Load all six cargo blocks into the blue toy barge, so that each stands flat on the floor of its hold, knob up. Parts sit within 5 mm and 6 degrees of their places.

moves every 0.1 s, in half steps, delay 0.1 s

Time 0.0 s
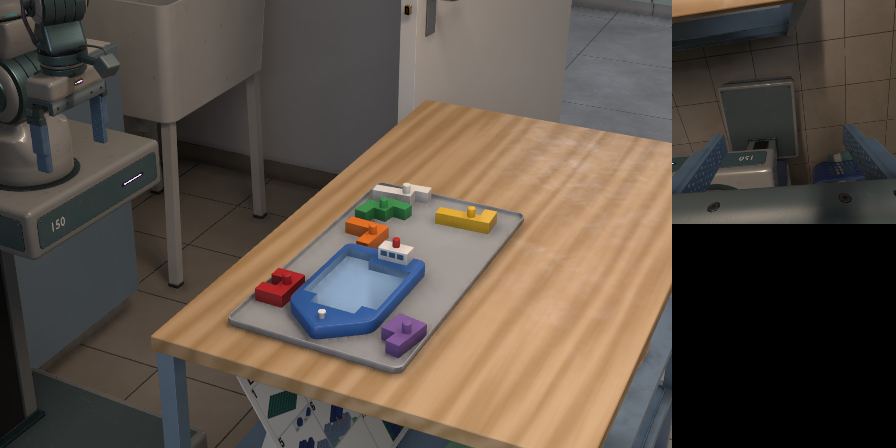C528 R404668623500600500451500413110e363570690

hold
B505500500
B518500500
B534500500
B543500500
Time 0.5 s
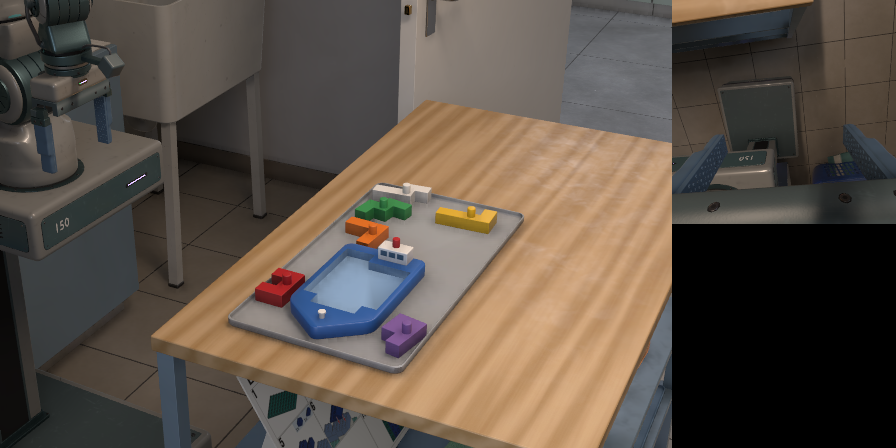C528 R408668621500600500451500413110e365570688

B542500500
B531500500
B514500500
hold
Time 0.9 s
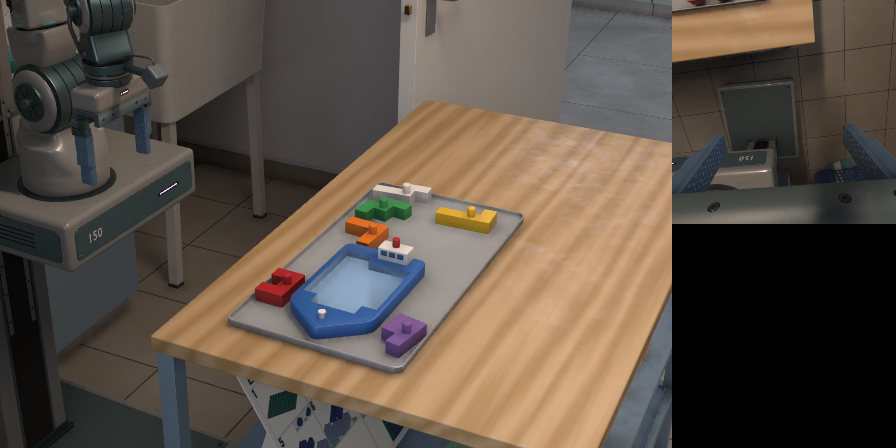C528 R422668613500600501451500413110e380570680

hold
hold
hold
hold
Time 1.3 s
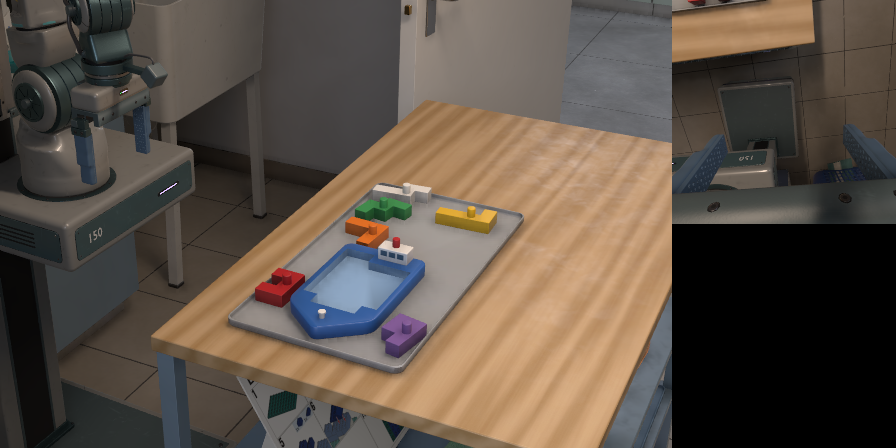C528 R422668614500600500451500413110e380570680

hold
R517506507500502500460
R533512514500502500460
R554518522500504500460
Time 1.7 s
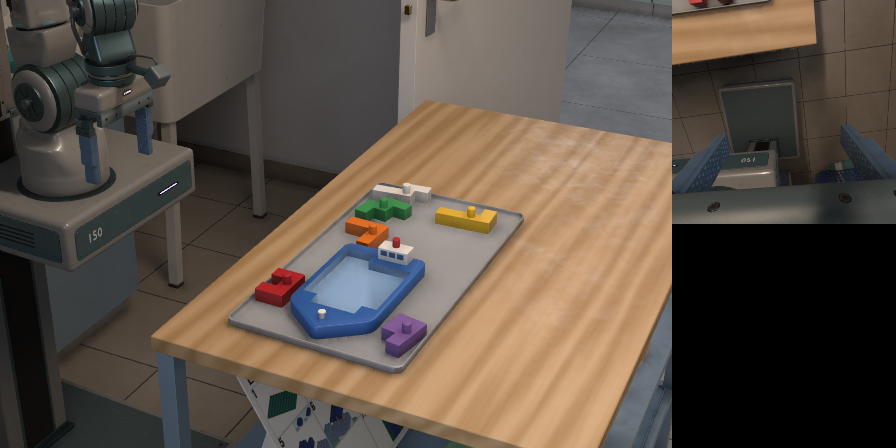C528 R424669615500600500451500413089e381570680

R570522529500506500460
R583526536500506500467
R591528539500506500500
R595530539500508498500
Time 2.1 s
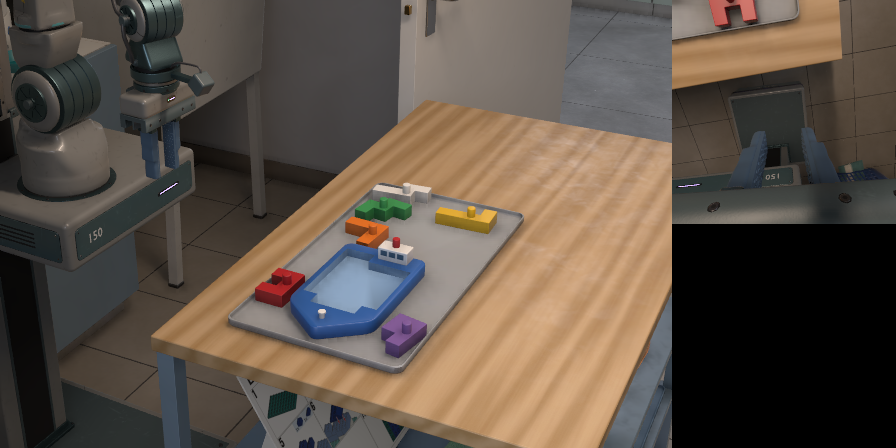C528 R439674621499600500447500415032e387570677

R595532539500508498500
R593532541500508500500
R595530541500508500500
R595530539500508498500
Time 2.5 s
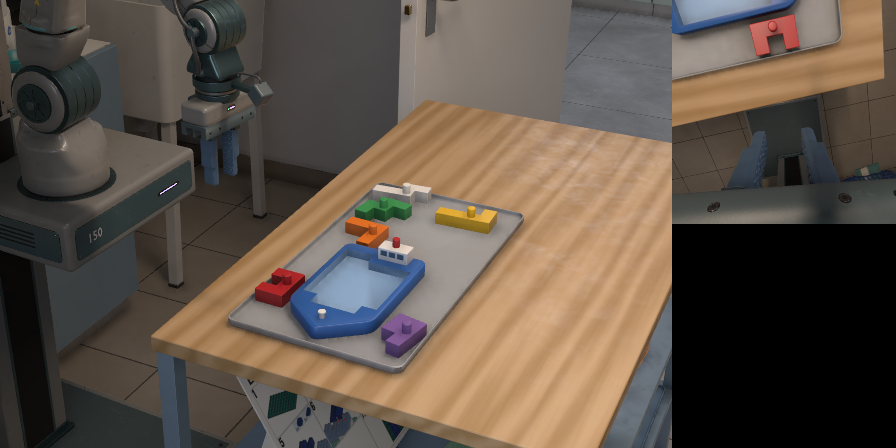C528 R459680630499600500442499418032e400572673

R595530539500506498500
R593530541502506498500
R593530541502508498500
R593530539500508498500
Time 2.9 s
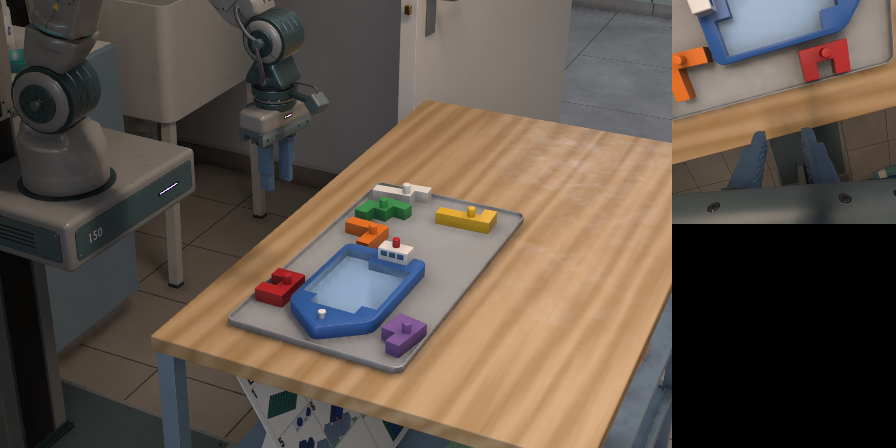C528 R482688639500600500437500422032e418577670

R593530539500508500500
R595530539500508500500
R593530539500508498500
R585528538500506498500
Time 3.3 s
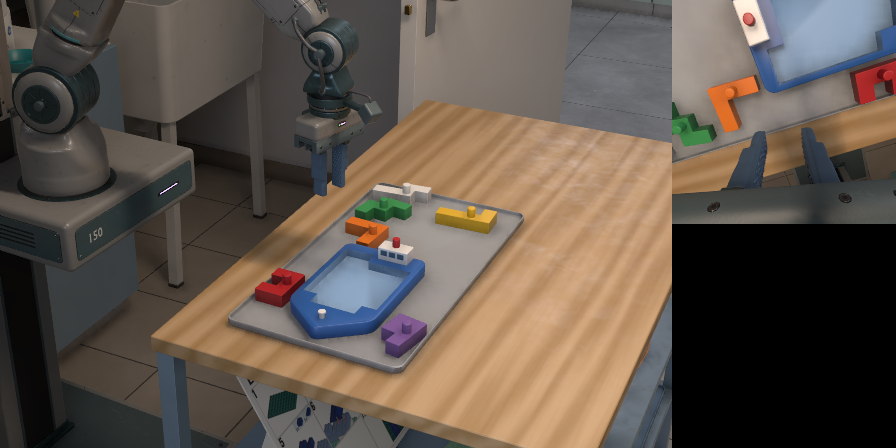C528 R499693647499600500433500425032e431582670

R575524533500506498500
R556518522
R535512513500502500500
R517504507
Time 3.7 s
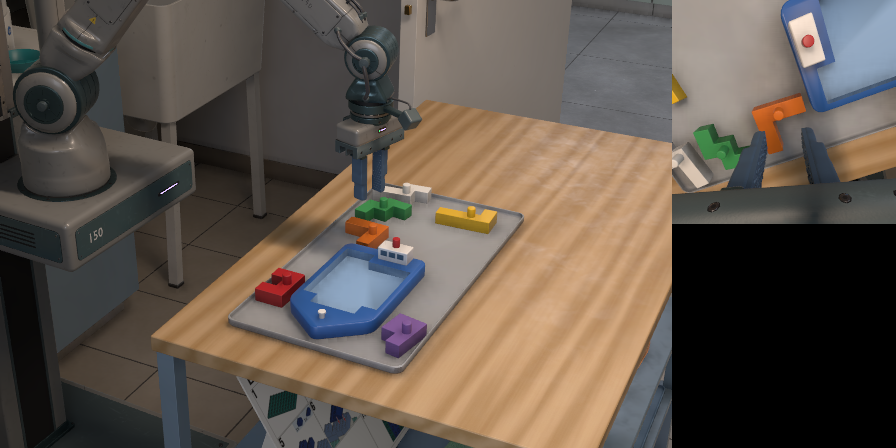C528 R514698653500600500431500428032e443590672

hold
R500500500
hold
R498504498
R498520498
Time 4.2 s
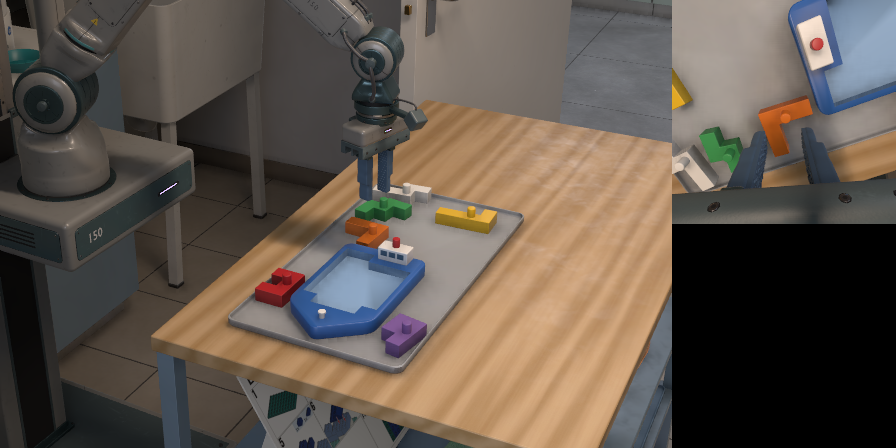C528 R515698653500600500431500428032e445591672

R498534498
R498536500
R496530500
R498532498500500498500
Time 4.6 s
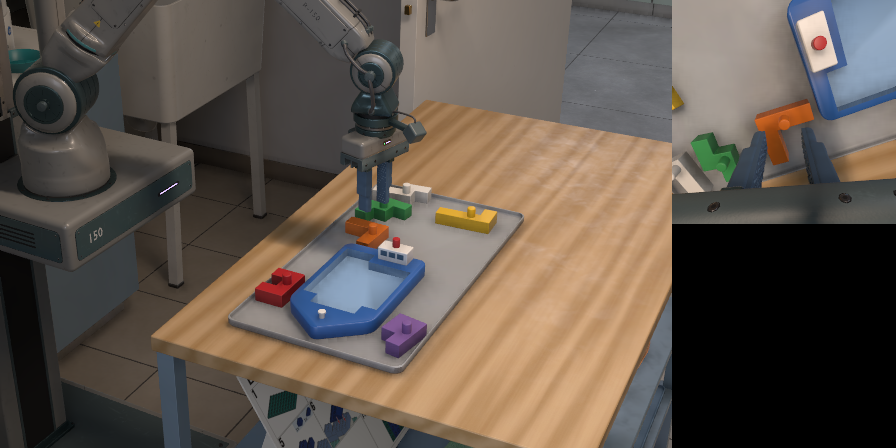C528 R515704653500600500431500428032e447593672

R500538498
R500538500
R500534500
R500526500
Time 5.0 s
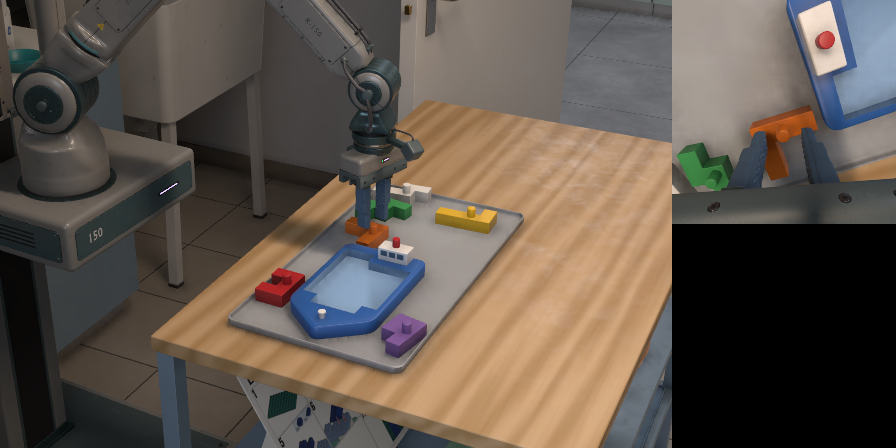C528 R514711653500600500431500428032e450596671

R500516500500500500468
hold
hold
hold
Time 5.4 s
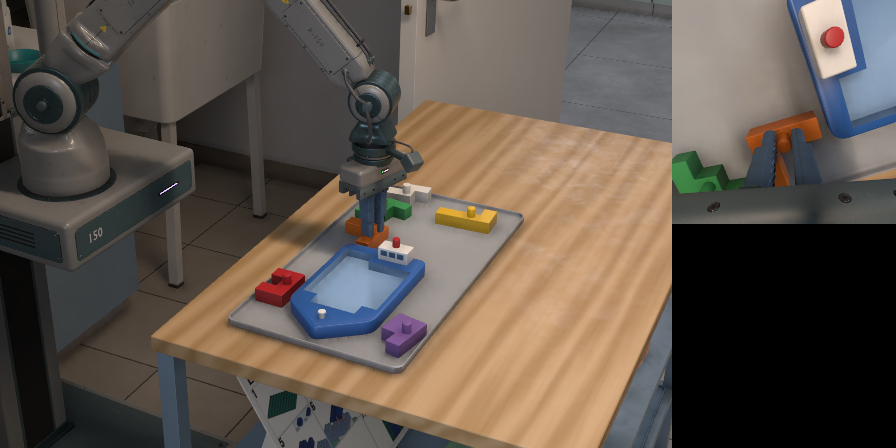C528 R514715653500600500431500428013e452598671

R500498500
R500488500
R500476500
R500460500
R500448498
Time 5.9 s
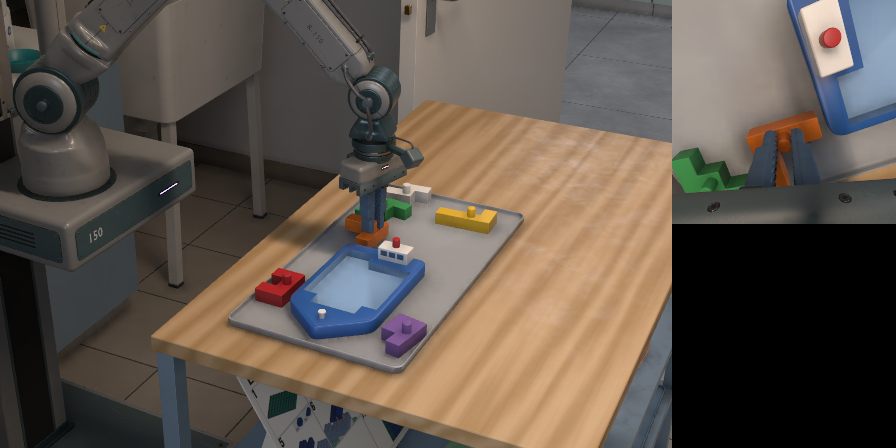C528 R514713653500600500431500428013e451597671

R497442492500492500500
R493444484500480500500
R490452469500460500500
R487462455500440500500
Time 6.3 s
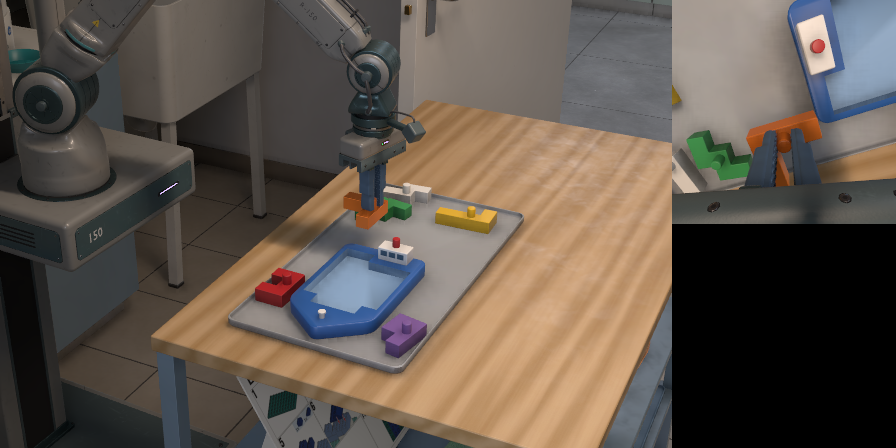C528 R514702652500600500436500424013e445592671

R482480441500426500500
R479492437500418500500
R477500435500416500500
R477500435500416500500
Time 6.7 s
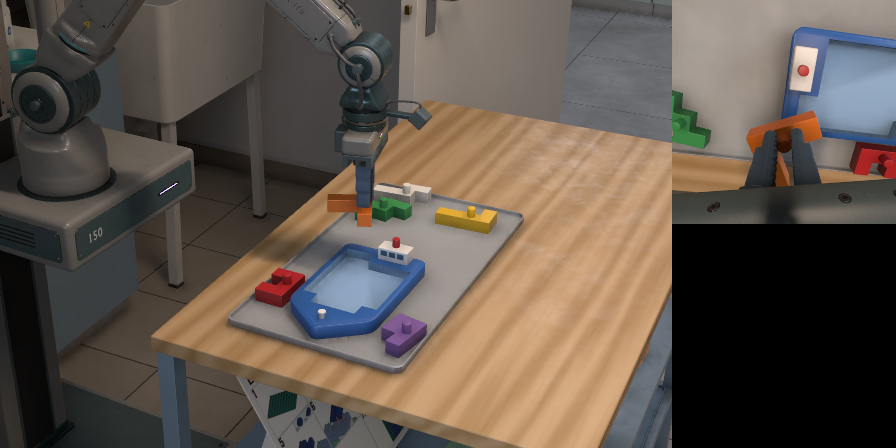C528 R510696640501600500481500402013e440590662

R477502435500414500500
R477504435498414500500
R480508439498422500500
R482510447500432500500
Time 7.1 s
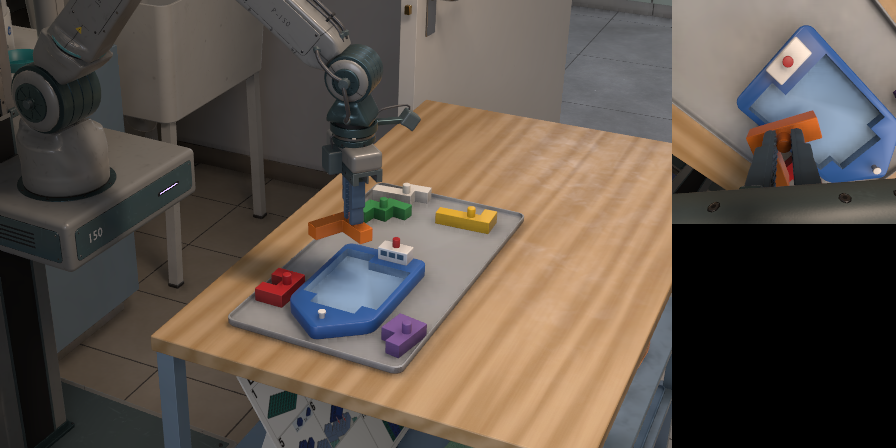C528 R505697627500600500542500409013e436590652

R487510461500448500500
R492508475500466498500
R497504488498484498500
R498500498500494500500
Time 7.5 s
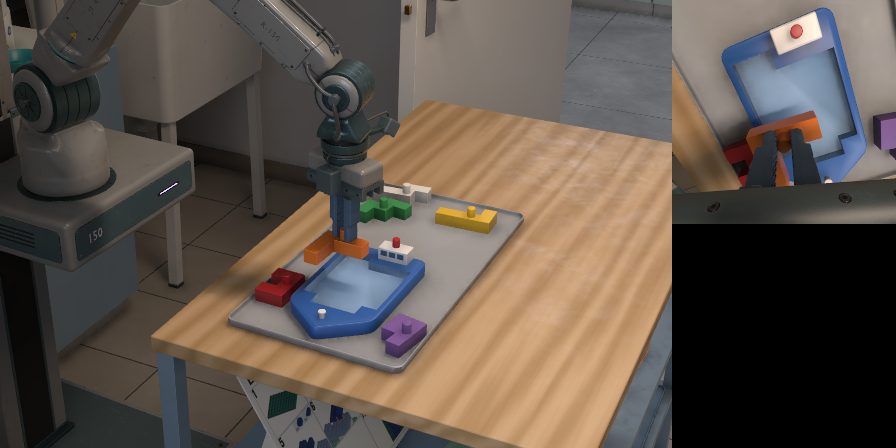C528 R503699618500600500574500432013e434592644

hold
hold
R500516502
R502532502498498502500
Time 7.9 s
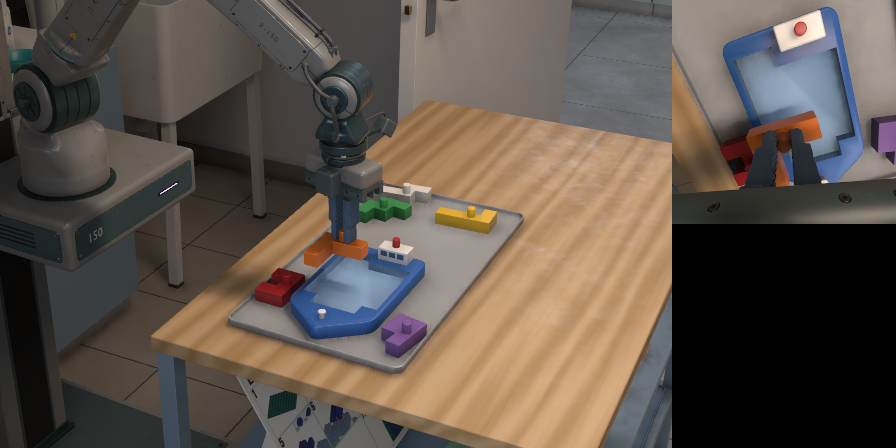C528 R502699618500600500576500434013e434593644

R502538502
R500532502500500500500
R498524500
R498522498
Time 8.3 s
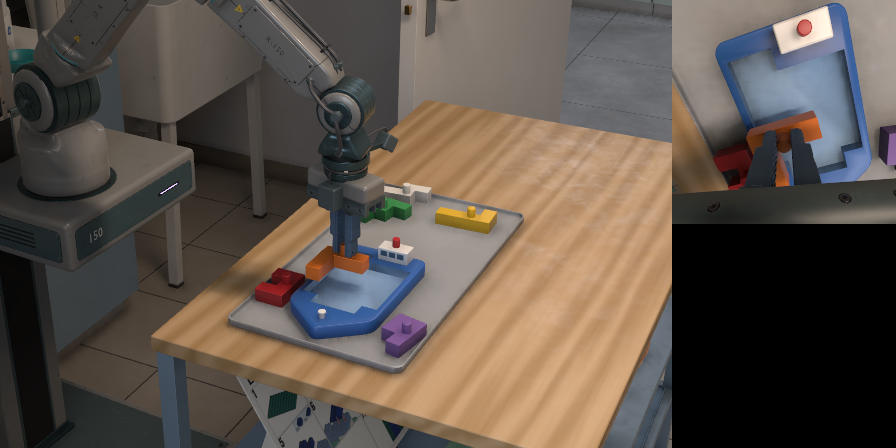C528 R503706618499600500576500435013e437595643

R500520500
R498518500
R498516498
R496516498
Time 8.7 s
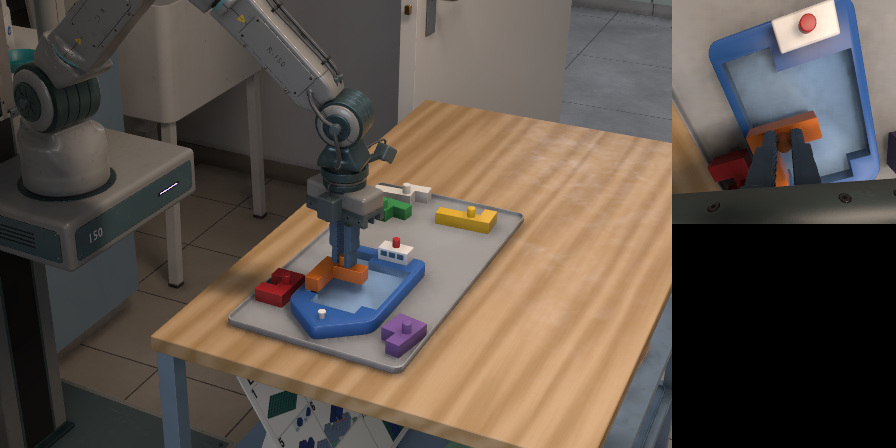C528 R502710618500600500576500435013e438597642

R498514498
R498512500
hold
hold
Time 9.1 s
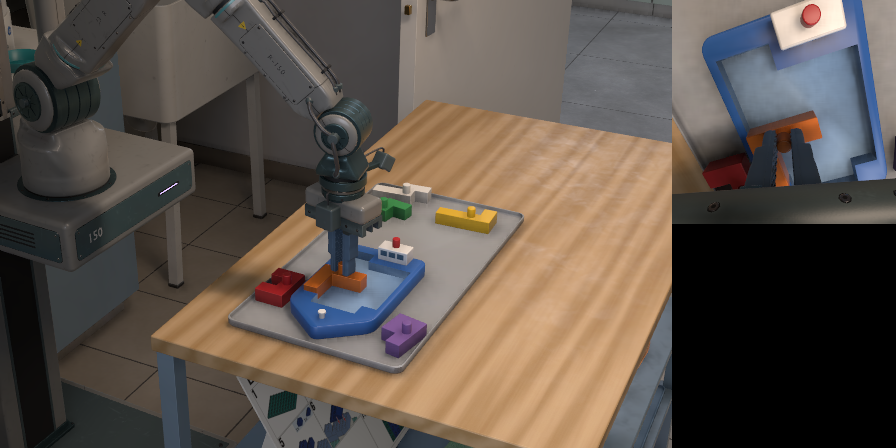C528 R502713618500600500576500435013e439598641

R500502500500500500510
hold
hold
hold
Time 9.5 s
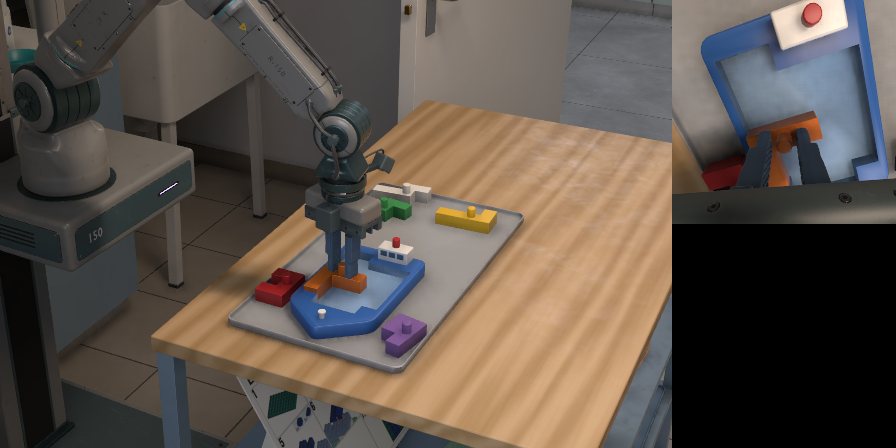C528 R502714618500600500576500435023e439598641

R500498500
R500490500
R500478500
R500466500
R500460502500502500509
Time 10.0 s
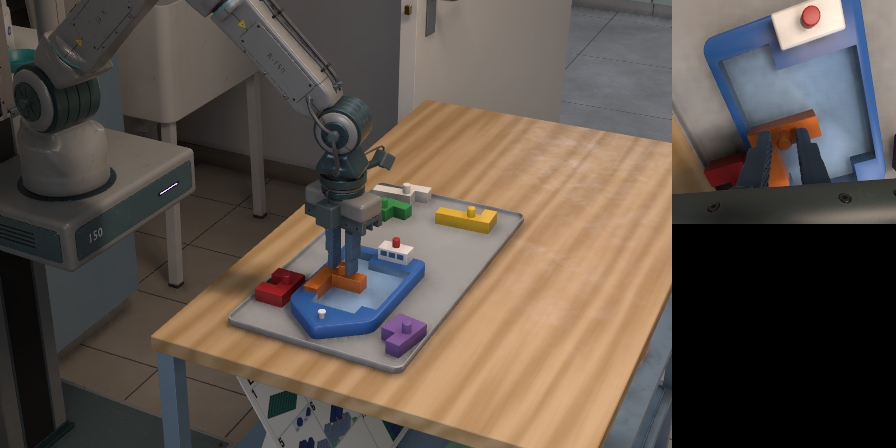C528 R502711618500600500576500435023e439597641

R509460507500508500500
R519468519500516500500
R539480537500532500500
R558488554500550500500
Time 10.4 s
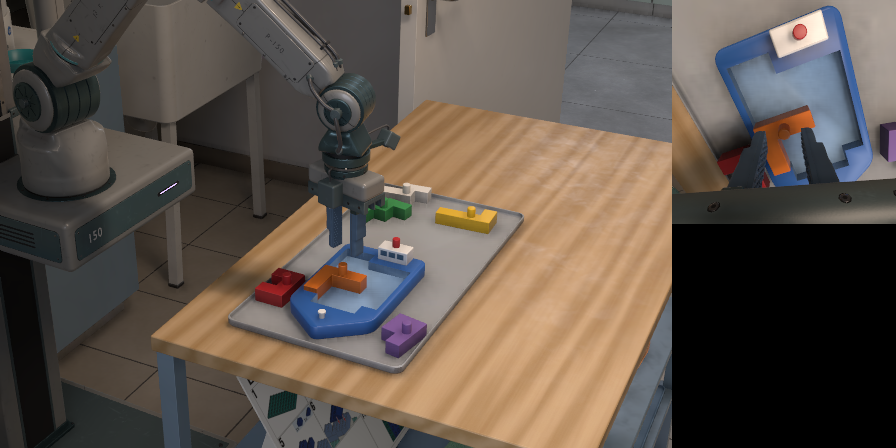C528 R504704620500600500572500430032e437594644

R573494567500562502500
R582498574500568502500
R584500576500572500500
R584502578500572498500
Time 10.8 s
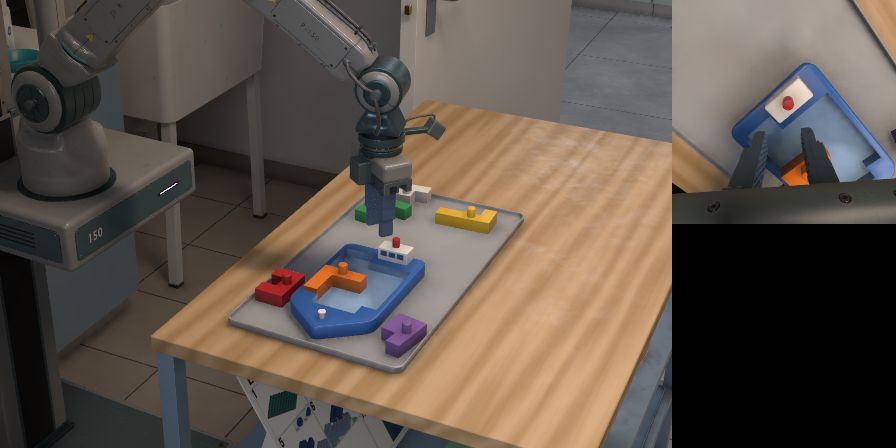C528 R518702633499600500537500407032e447598653

R582502578500572500500
R582502576500572500500
R584504576500572500500
R582508574500572498500
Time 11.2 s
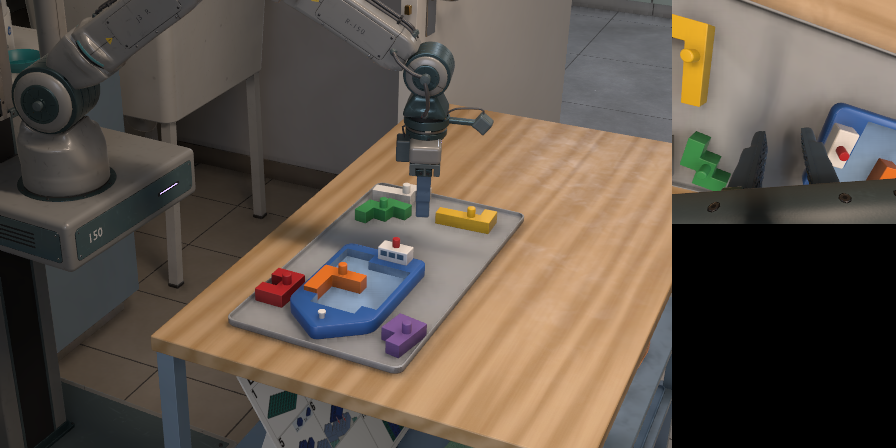C528 R536702649499600500485499401032e458606665

R575512571500566498500
R567512561500558500500
R549510545500544500500
R530508528500528498500
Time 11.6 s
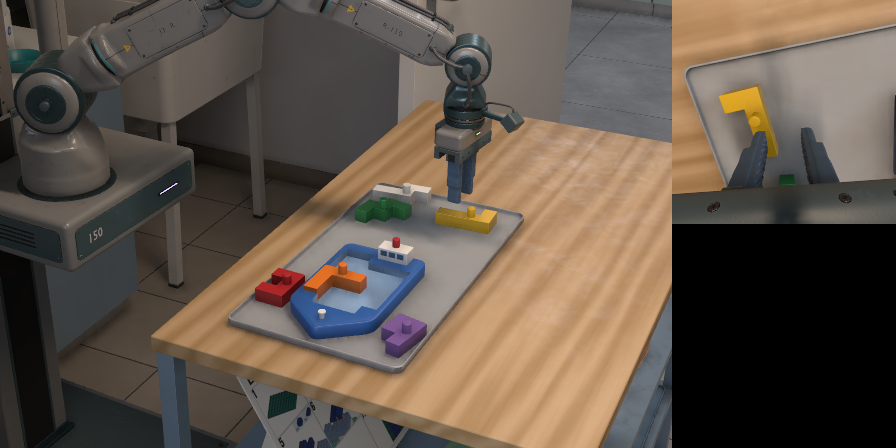C528 R552704664499600499441499420032e469620675

R513502513502514498500
R504500504
hold
hold
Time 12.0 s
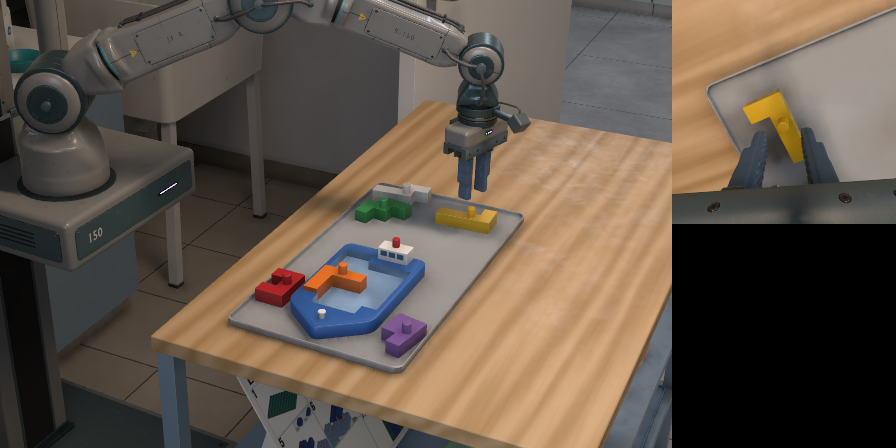C528 R556705668500600500430500428032e472625677

hold
hold
R500518500
R500534502
R500542502
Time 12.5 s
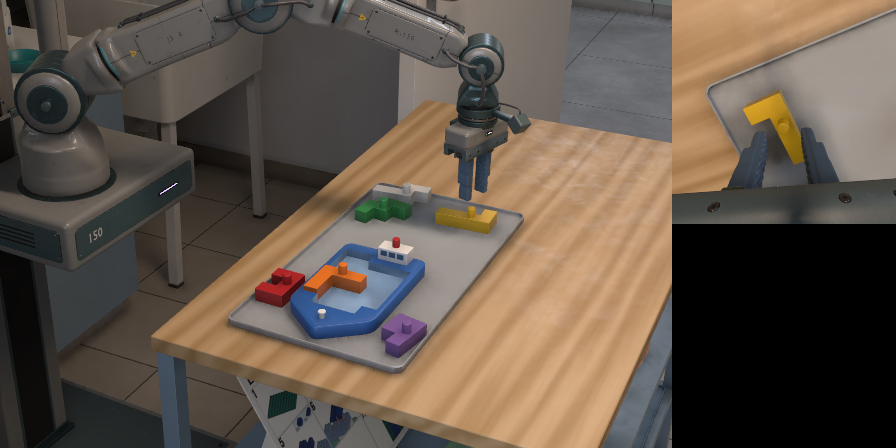C528 R556706668500600500430500428032e472625677

R500538502
R500530500
R500518500500500500468
hold
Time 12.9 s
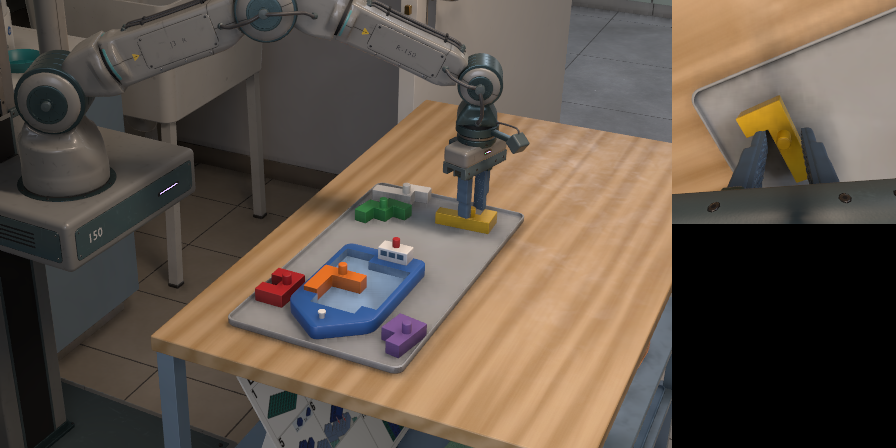C528 R557714668500600500430500428032e474629677

hold
hold
hold
R500488500
R500476500
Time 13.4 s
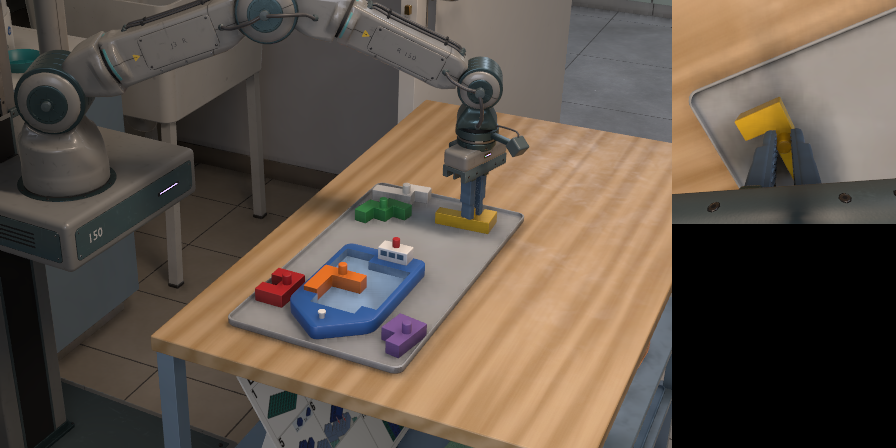C528 R556715668500600500430500428012e474629677

R500458500
R498448498
R493442492500494500500
R487444481500484500500
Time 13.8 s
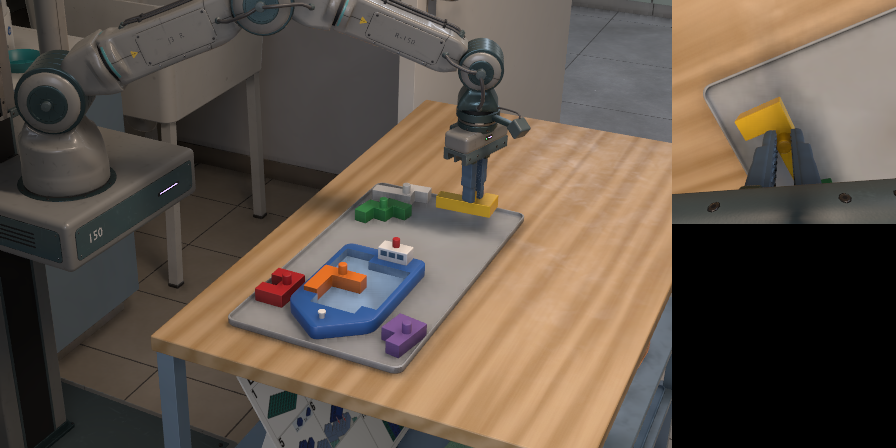C528 R556706668500600500431500428012e472626677

R475452460500468500500
R462462441500454500500
R451478427500442500500
R446492422500436500500
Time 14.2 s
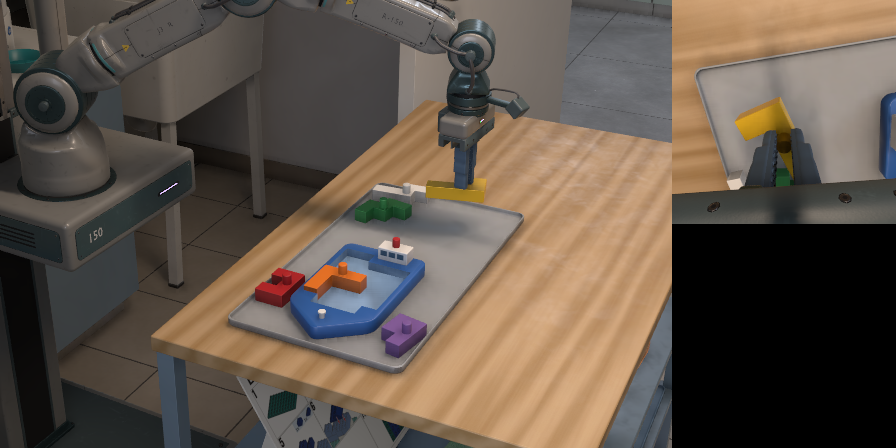C528 R550697659500600500452500412012e467617673

R446500418498434502500
R446500418498434500500
R444498420500434500500
R444498418500432500500
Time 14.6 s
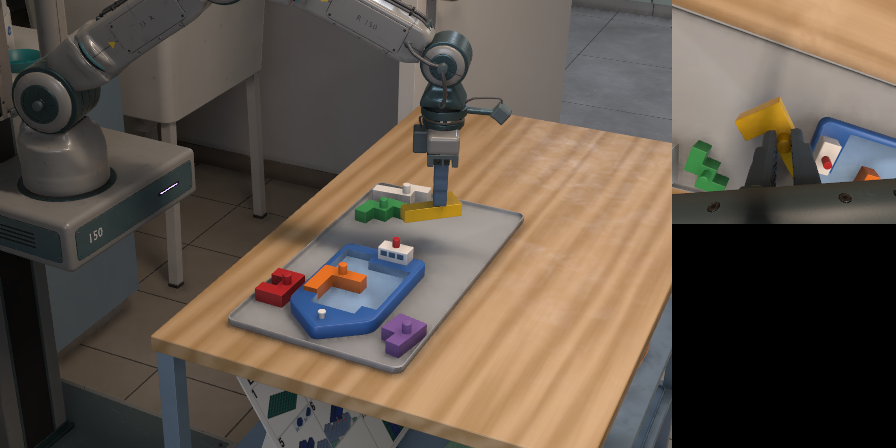C528 R539696642500600500499500400012e459609662

R446502418500432500500e466480452
R446504420500434500500
R448506426500438500500
R455510433500446500500
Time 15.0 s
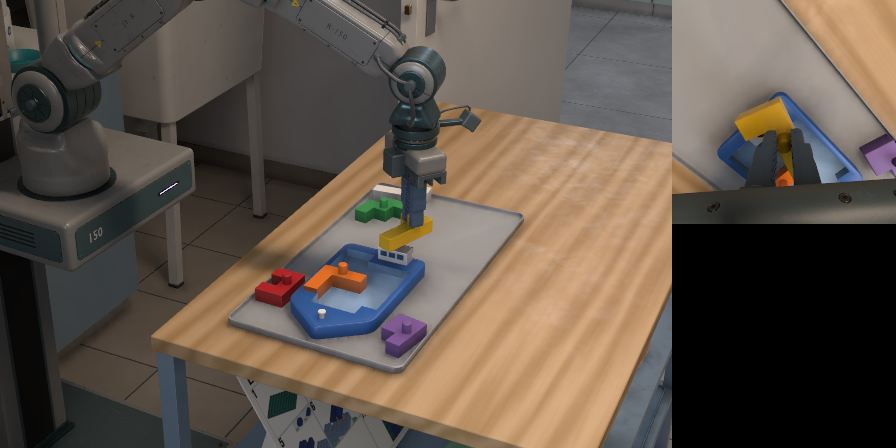C528 R527697624500600500546500411012e452604651

R468510450500460500500
R480506469498474500500
R489502485498486500500
hold
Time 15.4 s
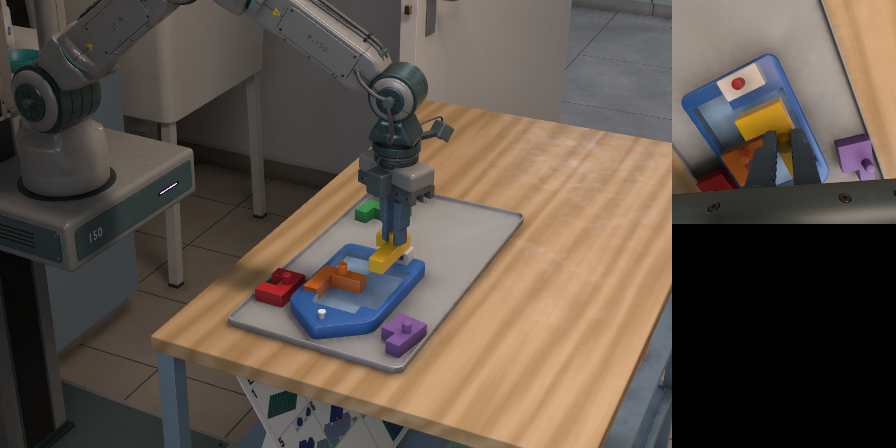C528 R521699615500600500568500427012e447603644

hold
hold
R502516500
R504532500
R502538500
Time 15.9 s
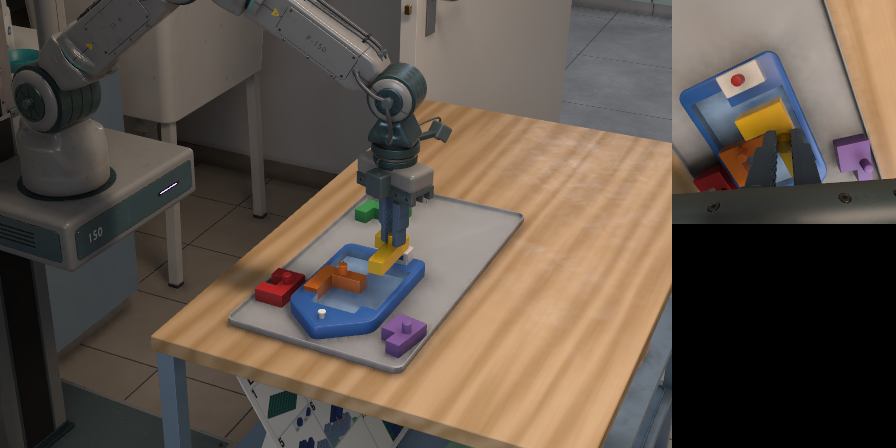C528 R521701615500600500568500427012e448604643

R500532502
R500524500
R500522500
R500520500
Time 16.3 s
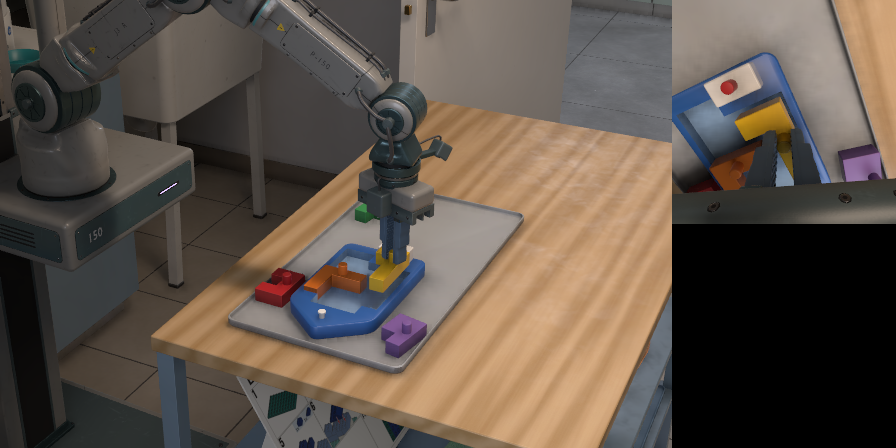C528 R521707615500600500568500427012e449606643

R500518500
R502516500
R502516500
R502514500
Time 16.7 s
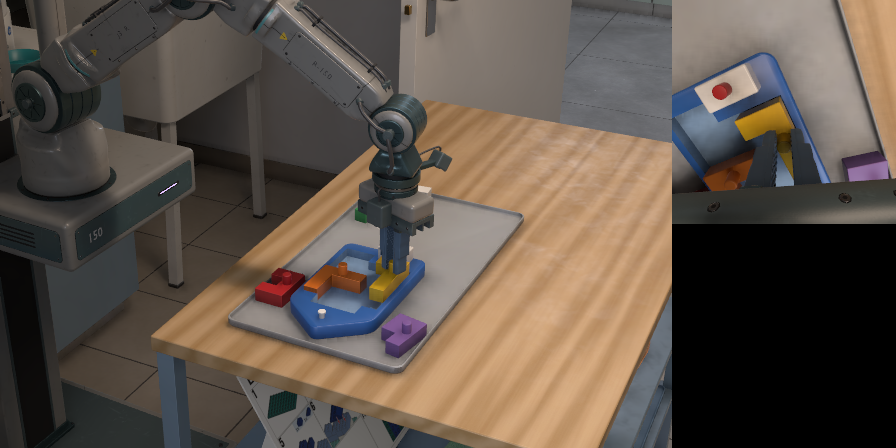C528 R521711615500600500568500427012e451608642

R500512500
hold
hold
hold
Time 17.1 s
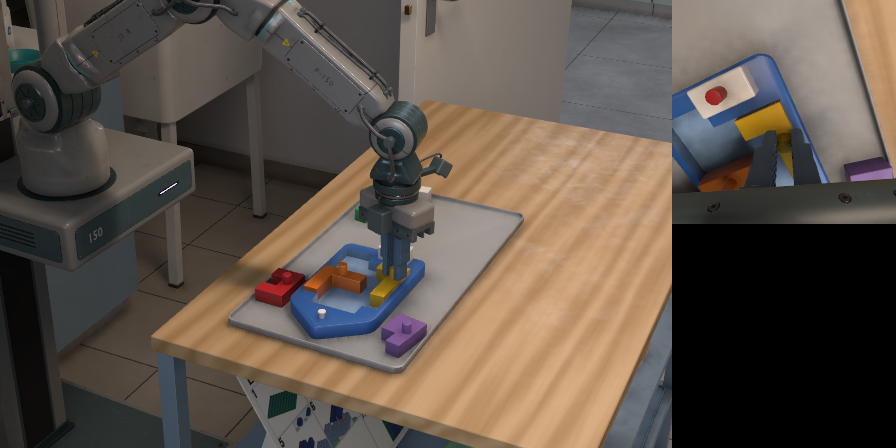C528 R522713615500600500568500427012e451609642

R500500500500500500510
hold
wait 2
R500496500
R500486500
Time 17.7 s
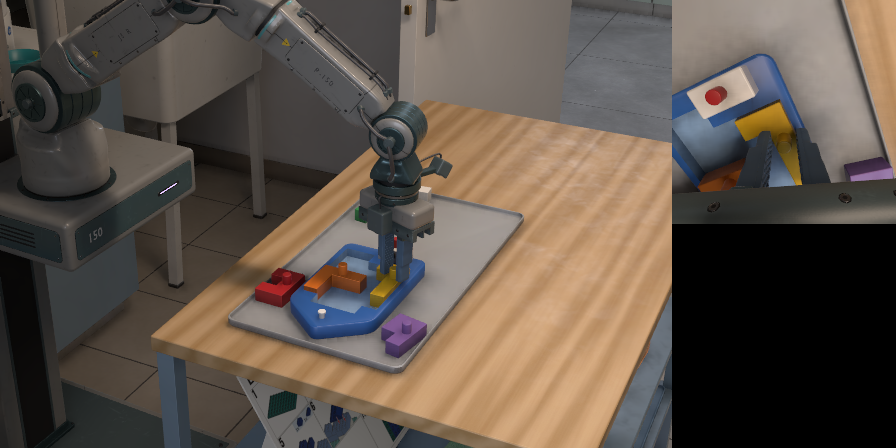C528 R522713615500600500568500427022e451609642

R500472500
R500460500
R498458506500498500510
R499464518500494500500
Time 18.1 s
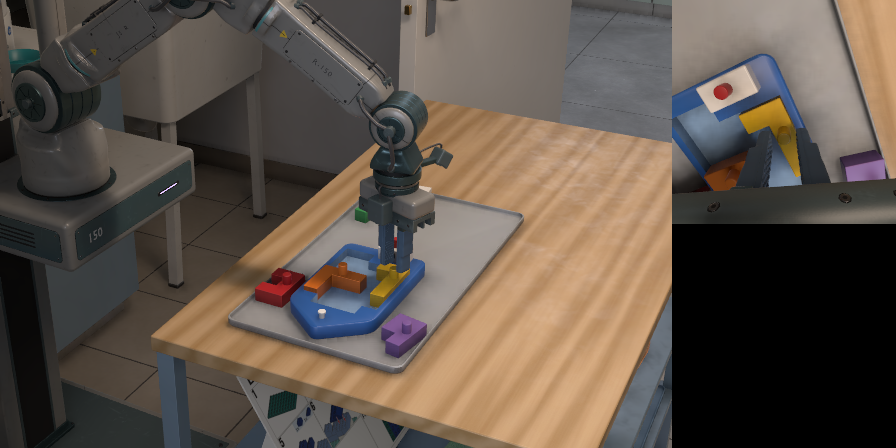C528 R522708615500600500568500427022e450607642

R499476540502488500500
R501484568500478500500
R499490592500470500500
R498494606500466502500
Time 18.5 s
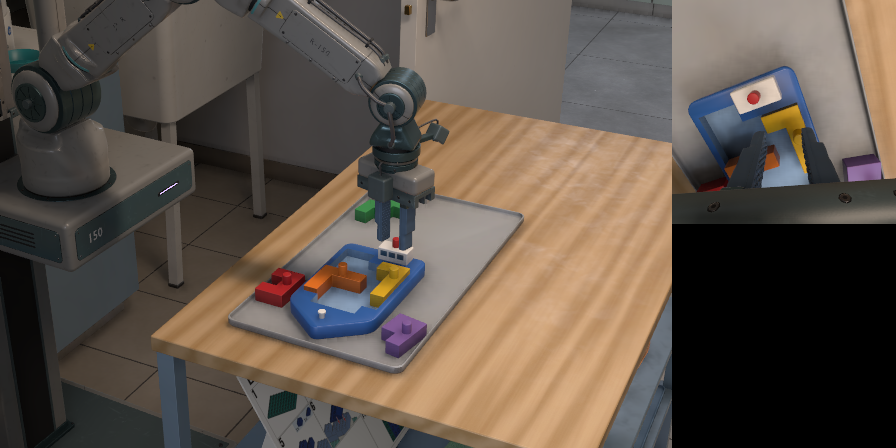C528 R521702626500600500577500436032e447601648

R498498612500464502500
R498500614500464500500
R496502617500464500500
R496506615500464500500
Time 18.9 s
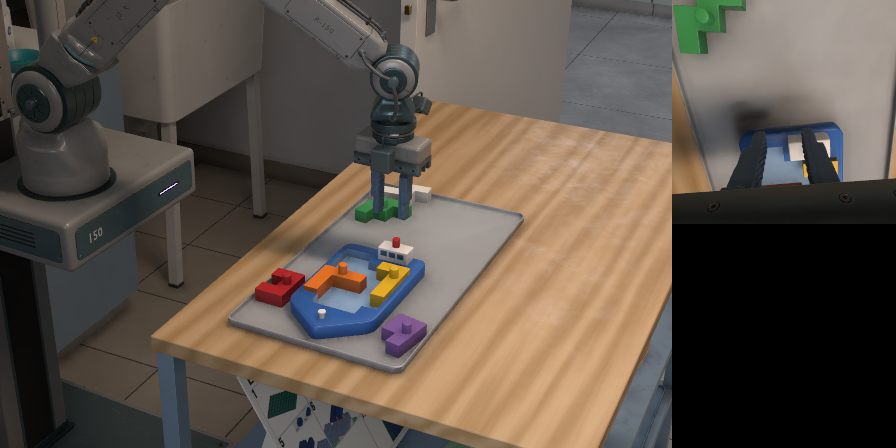C528 R521702646500600500589500455032e447597655

R498510608502464500500
R499510600502468500500
R498510580500474500500
R498508556500482500500
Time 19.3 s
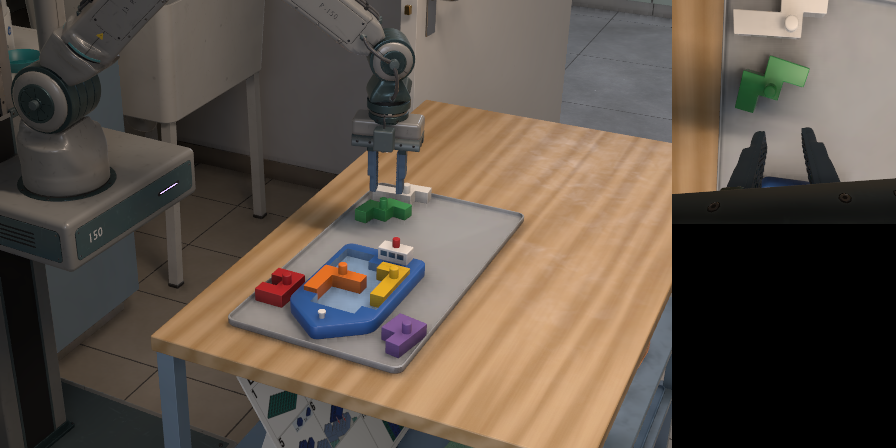C528 R520703669500600500598500479032e448596662

R498506530500490500500
R499502512
hold
hold
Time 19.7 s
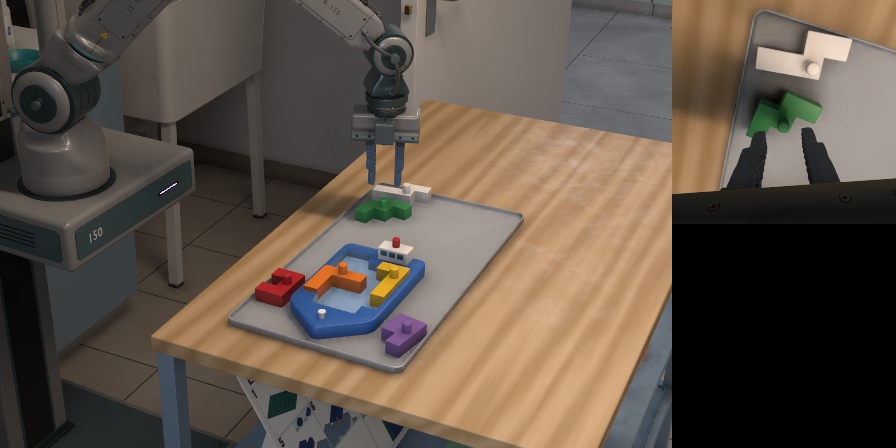C528 R520705678500600499599500488032e449596666

hold
hold
R500518498
R498538496
R498546496
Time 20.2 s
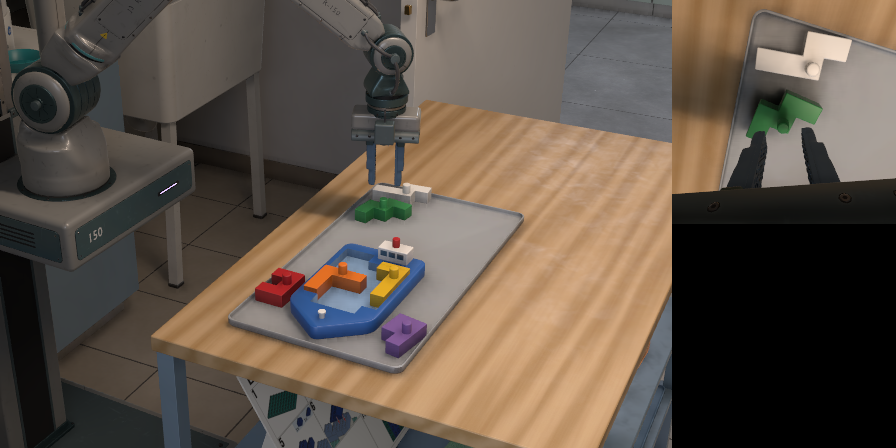C528 R520706678500600500599500488032e450597665

R500540498
R500528500
R500518500500500500468
hold
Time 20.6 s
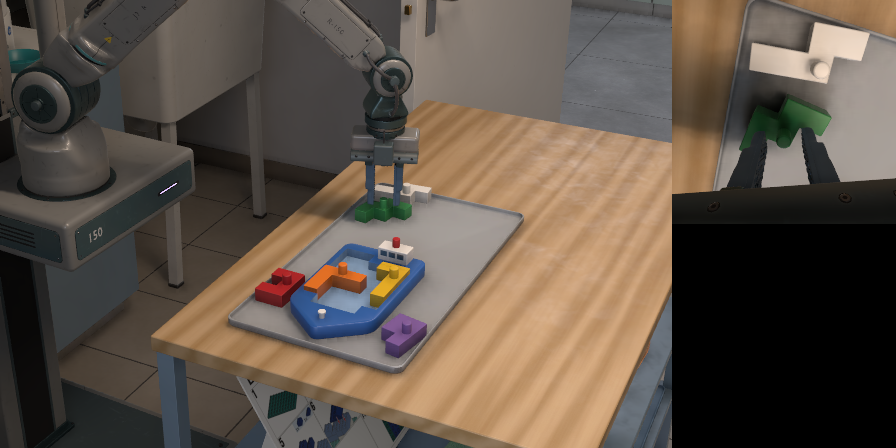C528 R520714677500600500599500488032e453600665

R498502500
hold
R500500500
R500490500
R500476500
